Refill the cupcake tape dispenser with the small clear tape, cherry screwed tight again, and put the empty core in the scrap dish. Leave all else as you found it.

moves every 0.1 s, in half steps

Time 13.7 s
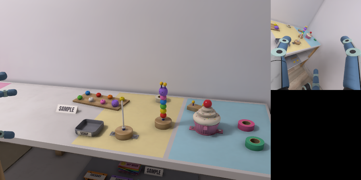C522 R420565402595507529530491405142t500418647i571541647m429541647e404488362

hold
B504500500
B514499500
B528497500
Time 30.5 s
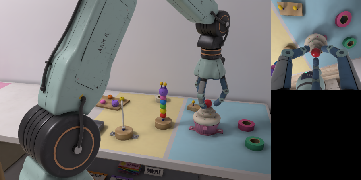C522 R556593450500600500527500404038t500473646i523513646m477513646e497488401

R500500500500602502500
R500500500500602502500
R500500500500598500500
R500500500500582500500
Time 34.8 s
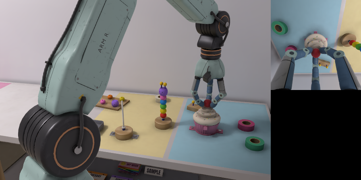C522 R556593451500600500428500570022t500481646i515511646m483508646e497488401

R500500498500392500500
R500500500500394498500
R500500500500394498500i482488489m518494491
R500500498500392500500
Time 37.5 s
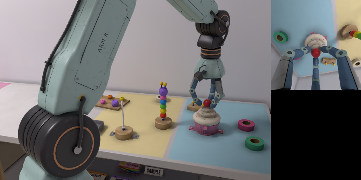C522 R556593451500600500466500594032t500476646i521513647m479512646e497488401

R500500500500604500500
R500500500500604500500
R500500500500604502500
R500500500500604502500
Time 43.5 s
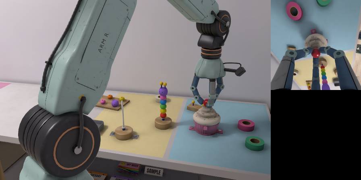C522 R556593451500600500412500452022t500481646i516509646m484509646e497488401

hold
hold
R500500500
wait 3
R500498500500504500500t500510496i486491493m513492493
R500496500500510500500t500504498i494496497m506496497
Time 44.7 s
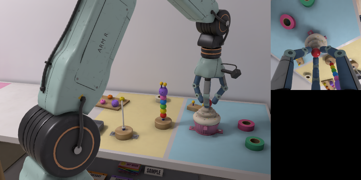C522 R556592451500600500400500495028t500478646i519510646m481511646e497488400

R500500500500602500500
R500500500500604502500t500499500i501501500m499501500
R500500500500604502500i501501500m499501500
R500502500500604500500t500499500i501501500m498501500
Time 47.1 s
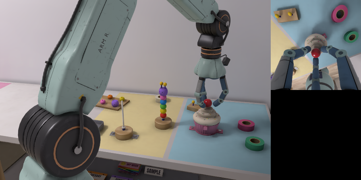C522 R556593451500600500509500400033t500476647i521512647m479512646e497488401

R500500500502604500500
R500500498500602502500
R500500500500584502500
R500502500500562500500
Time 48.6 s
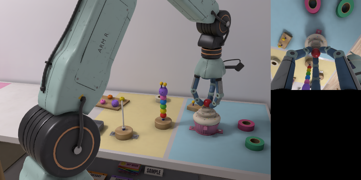C522 R556593451500600500450500413025t500479648i517510647m482509648e497488401

R500502500500406498500t500513494i488492493m513494493
R500500500500396500500t500514495i486491493m514493492
R500500500500394500500t500514494i485490492m515492491
R500500498500392500500t500515494i483489491m517491491
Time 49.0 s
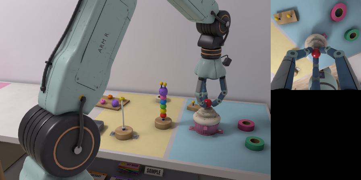C522 R556593451500600500523500403022t500482647i516510646m483509647e497488401

R500500498500394500500t500515493i483489490m518490490
R500500500500394500500
R500500500500394498500i483489490
R500500500500392498500
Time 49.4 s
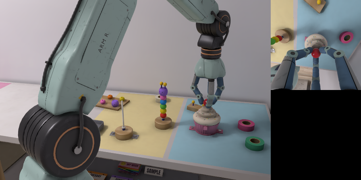C522 R556593451500600500586500448021t500482647i516510646m484509646e497488401

R500500500500394500500
R500500500500394500500
R500498500500392500500
R500498500500394498500
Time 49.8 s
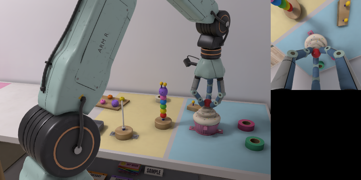C522 R556593451500600500597500526021t500482647i516510646m484509646e497488401

R500500500500394498500
R500500500500392500500
R500500500500392500500
R500500500500394498500
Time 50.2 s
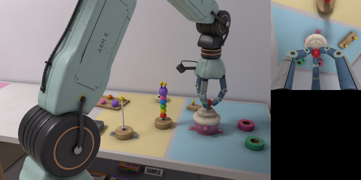C522 R556593450500600500548500588021t500482647i516510646m484509646e497488401

R500500500500394498500
R500500500500392500500
R500500500500394500500i484488490
R498498500500394498500
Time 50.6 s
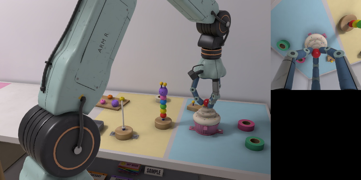C522 R556593451500600501471499596021t500482647i516510646m484509646e497488401

R498498500500392498500
R498500500500392498500
R500500500500394500500
R500498500500392500500
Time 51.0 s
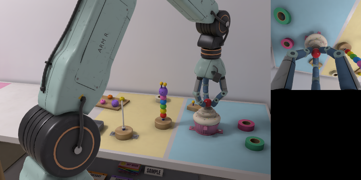C522 R556593451500600500411500546021t500482647i516509646m484509646e497488401

R498500500500394498500
R498500500500394498500
R500498498500398500500
R500498498500426500500
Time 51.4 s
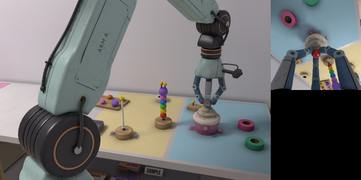C522 R556593451500600500405500469021t500482647i517509646m484509646e497488401

R500496500500460500500
R500496500500484500500
hold
hold
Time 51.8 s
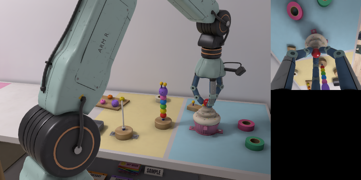C522 R556593451500600500412500452021t500482647i517509646m484509646e497488401

R500496498500506500500t500512495i488491494m513493493
R500496498500512500500t500504498i496497498m505497498
R500498498500528500500t500499500i501501500m499500500
R500498498500550500500t500497500i502502500m497501500
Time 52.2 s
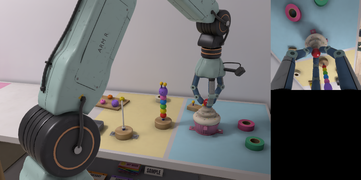C522 R556593451500600500408500462024t500480647i518509647m483510647e497488401

R500498500500578500500t500496500i504503500m496502500
R500500500500598500500
R500500500500608500500i501501500
R498500500500610502500t500499500
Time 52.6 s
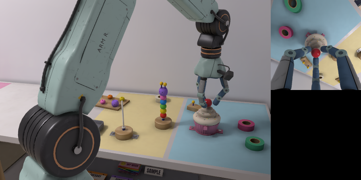C522 R556592450501600500404500528032t500476647i521512647m480512647e497488400

R498500500500610502500i500501500
R500502500500610502500
R500502500500610500500
R500500500500610500500
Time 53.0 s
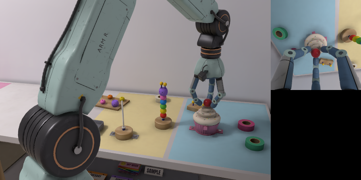C522 R556593451500600500456500590032t500476647i521513647m479512647e497488400

R500500500500610502500
R500500500500612502500
R502500500500612500500
R500500500500610500500
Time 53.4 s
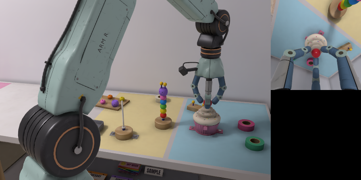C522 R556593450501600500537500593032t500476647i521513647m479512647e497488401

R500500500500610502500
R500500500500610502500
R500500500500610500500
R500500500500610500500
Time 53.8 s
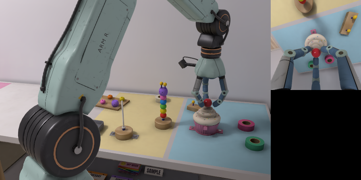C522 R556593450500600499593500536032t500476647i521513647m479512647e497488401

R500500500500610500500
R500502500500612500500
R500502500502612500500
R500500500502610501500
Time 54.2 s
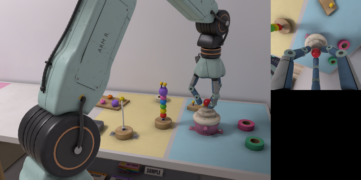C522 R556593451500600500590500456032t500476647i521513647m479512647e497488401

R500500500500610502500
R500500500500610500500
R500500500500610500500
R500500500500612500500
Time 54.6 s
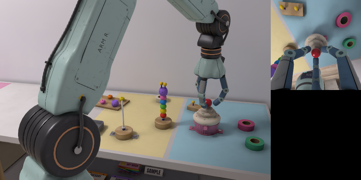C522 R556593451500600500527500404032t500476647i521513647m479512647e497488401

R500500500500608500500
R500500500500606502500
R500500500500588502500
R500500500500564500500
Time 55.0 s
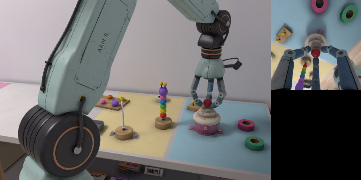C522 R556593450499600500455500411032t500476647i521513647m479512647e497488401

R500500500500536500500
hold
hold
R500500500500498500500t500506500i496497500m505497500
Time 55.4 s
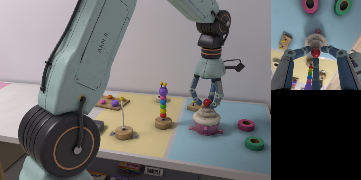C522 R556593450500600500441500419032t500476647i521513647m479512647e497488401

R500500500500492500500
R500500500500476500500t500507499i496497500m505497499
R500500500500458498500t500501499i496497500
R500500500500430498500t500505498i497498499m504498498
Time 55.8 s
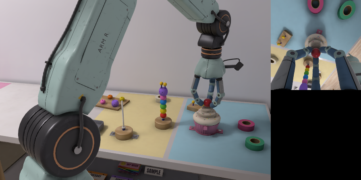C522 R556593451500600500456500410025t500480647i518510647m482510647e497488401

R500500500500404500500t500510496i491494495m511494495
R500500500500394500500t500515493i485491491m517490491
R500500500500390500500t500516492i483490489m519489489
R500500500500390498500i483490491
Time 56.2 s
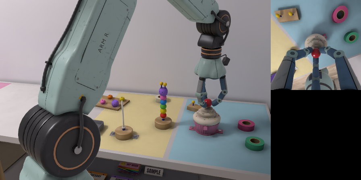C522 R556593451500600500530500404022t500481647i516510646m484509647e497488401

R500500500500390498500t500515493
R500498498500392500500i484490491
R500498500500392500500
R500498500500390500500
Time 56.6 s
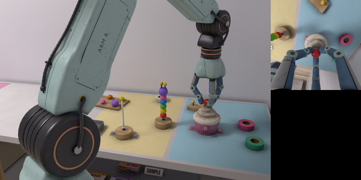C522 R556593451500600500590500456022t500482647i516510646m484509646e497488401

R500498500500390498500
R500500500500392498500
R500500500500392500500
R500498500500390500500
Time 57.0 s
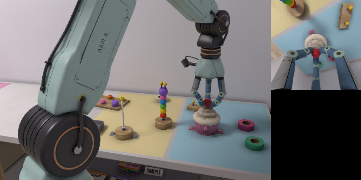C522 R556593451500600500593500536022t500482647i516510646m484510646e497488401

R500498500500392500500
R500498500500392498500
R500500500500390498500
R498500500500390500500
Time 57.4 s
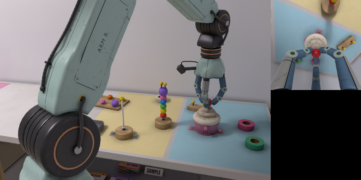C522 R556593451501600500537500593021t500482647i517510646m484510646e497488400

R500500500498392500500
R500500500500392498500
R500500500500398498500
R500498500500426500500
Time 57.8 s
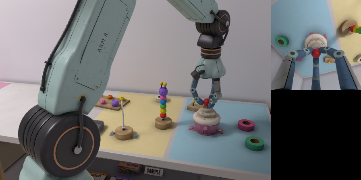C522 R556593451500600500460500592021t500482647i517509646m484510646e497488400

R500496500500460500500
R500496500500484500500
Ri482490490
R500500500
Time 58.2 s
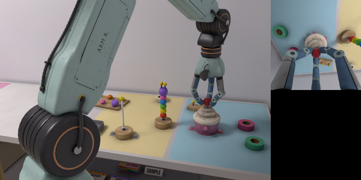C522 R556592451500600500444500583021t500482647i517510646m484510646e497488400

Rt500513495i485492492m515490492
R500498500t500510496i487493494m512491494
R500484498500502500500
R499470496500504500500
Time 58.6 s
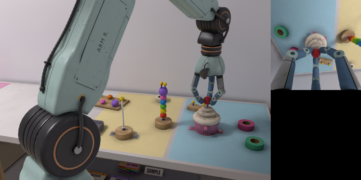C522 R556590450500600500444500583022t500481647i517510646m484509647e496488400

R502470481500508500500
R505480460500510500500
R510490432500510500500
R516498410498512500500
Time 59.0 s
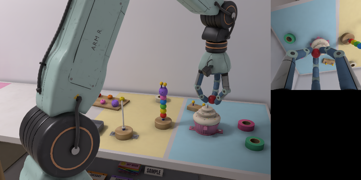C522 R557586439500600500451500587022t500481647i517510646m483509647e494484395

R515506400498516500500
R515518400500518500500t500512495i487492493m514491493
R512540413500518500500t500513494i485491491m516490491
R511562434498518500500t500514493i483490490m517489490
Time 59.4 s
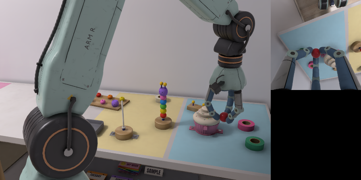C522 R560592419500600501463499593022t500481647i516510646m484509647e492482389

R507578461498516499500t500515493m518489490
R504586481500514498500
R503580493500512500500
R502566500500510500500
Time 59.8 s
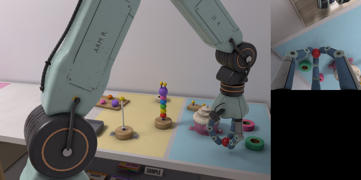C522 R561610415500600500472500596021t500482647i516510646m484509647e500486392

R500550500500508500500t500512495i485492492m515490492
R498530500t500511495i487493493m514491493
R500514500500502498500t500510496i488493494m513492494
R500504500
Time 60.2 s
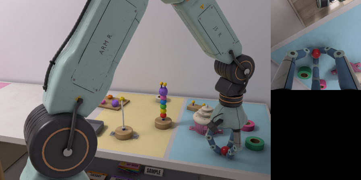C522 R561615415500600500475500597022t500482647i516510646m484510647e504489394

Rt500511495i487492493m514491493
Rt500513494i485491492m516490491
Rt500510496i488493494m513492494
Rt500503499i496498498m504497498
Rt500499500i501501500m499501500
Rt500497500i503502500m497502500
Rt500495500i504502500m496502500
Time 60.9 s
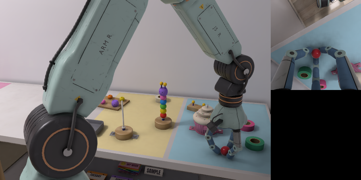C522 R561615415501600500475500597027t500479647i519511646m482511647e504489394

Rt500482499i515508500m485508499
Rt500480500i516509501m483510500
Ri513507500m486508500
Rt500494500m493504500
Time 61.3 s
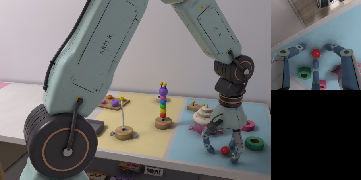C522 R561616415501600500475500597063t500460647i534520647m466520647e504489394

hold
hold
R500498500
R500494500
R500482500500498500500
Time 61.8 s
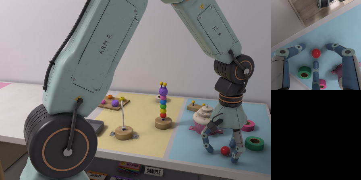C522 R561615415501600500475500597066t500459647i535520646m464521647e504489394

R500464500500496500500
R500440502500492500500
R499422504500488500500
R495414515500486502500
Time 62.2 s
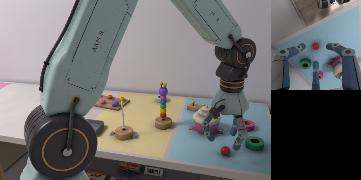C522 R561603416501600500470500595066t500459647i535520646m464521647e498484390

R493418532499486502500
R491436556498484500500
R489454575500484500500
R486476590500484500500
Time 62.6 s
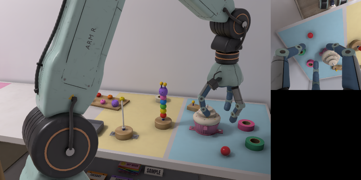C522 R559588427501600500459500591066t500459647i535520646m464521647e492482390

R485492594500486500500
R488500587500488502500
R489506575502488501500
R493522555502490500500
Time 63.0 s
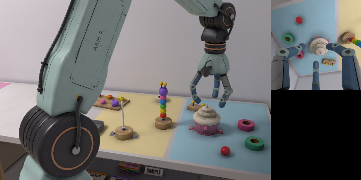C522 R556588446500600499450501587066t500459647i535520646m464521647e495486397

R494538536502490500500
R498548519502492500500
R499550506502494500500
R500540500500494500500
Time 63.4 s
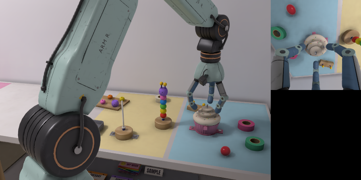C522 R556597451500600500445500583066t500459647i535520646m464521647e498489402

R500526500
R500514500500498500500
hold
hold
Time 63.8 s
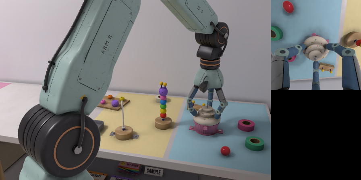C522 R556601451500600500443500582066t500459647i535520646m464521647e499491403

hold
Rt500505500i496498500m504497500
hold
Rt500505500i496498500m504497500
Rt500505500i496498500m505498500
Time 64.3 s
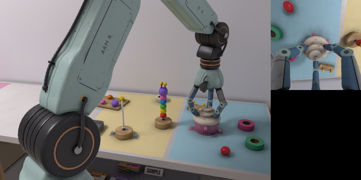C522 R556601451500600500443500582057t500464647i532519646m468518647e499491403

Rt500505500i496498500m505498500
Rt500505500i496498500m505498500
Rt500503499i498498499m503498499
Rt500508497i491495497m509494496
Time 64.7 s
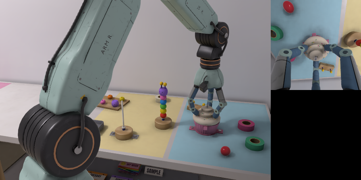C522 R556601451500600500443500582053t500467647i530517646m470517647e499491403

R500500500t500513496i485491495m516490494
Rt500514495i483490494m517490493
R500490500i484491494m516490494
R500472500
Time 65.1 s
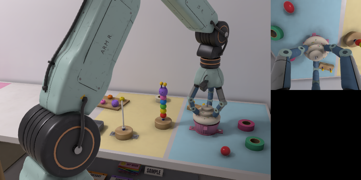C522 R556599451500600500443500582050t500468646i529517646m471517646e499490403

R500452500
R500438498
R492436494
R485442487
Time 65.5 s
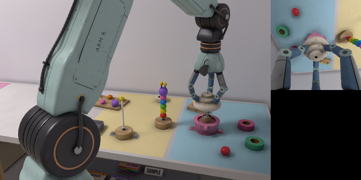C522 R555587450500600500443500582050t500468646i529517646m471517646e495487399

R466460471
R446480453500502500500
R430496441
R423508434
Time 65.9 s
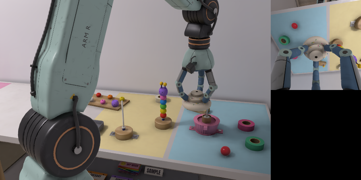C522 R542583439501600500444500583050t500468646i529517646m471517646e485480390

R426524438
R438546447
R456566461
R476580479499502502500
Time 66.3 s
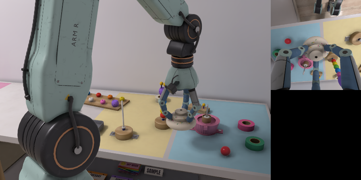C522 R530594429501600500444500583050t500468646i529517646m471517646e477476384

R489584490
R497574497
R498558500
R500540500
